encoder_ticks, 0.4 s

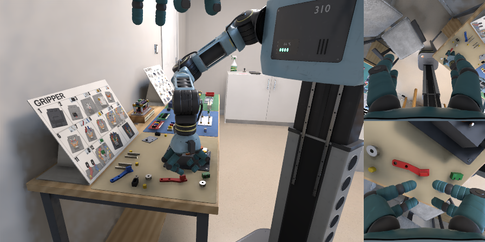R joints 48 35 -77 100 -125 84 72, 414 -116 43, 0 0 -100, -99 15 0, 24, tips 19 -20 109, 19 21 109, -19 21 109, -19 -20 109. L joints 113 10 -92 49 -74 106 -49, 563 88 447, 0 0 -100, 0 -100 0, 112, tips 19 66 131, 19 -66 131, -19 -66 131, -19 66 131. Torso joints 785. Base. Camera 695 350 401, -47 -82 -33, -87 50 0
2595,2450,1171,3184,623,3001,2862,24,19,-20,109,19,21,109,-19,21,109,-19,-20,109,3334,2165,1003,2609,1206,3257,1491,112,19,66,131,19,-66,131,-19,-66,131,-19,66,131,785,0,0,2048

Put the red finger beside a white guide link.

2579,2439,1160,3156,599,2971,2862,25,19,-20,109,19,20,109,-19,21,109,-19,-21,109,3333,2164,1003,2609,1206,3257,1491,112,19,66,131,19,-66,131,-19,-66,131,-19,66,131,785,0,0,2048
